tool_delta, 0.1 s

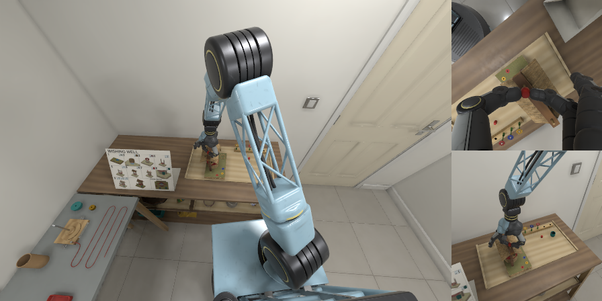R -114 758 619, -14 99 -2, -73 -9 68, 12, tips 0 -21 157, 30 94 177, 0 14 160, -30 94 176. Camera 997, 0 76 64, 100 0 0

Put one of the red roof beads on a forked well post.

R500499505500500500488t500505498i500500500m500492495r500500500
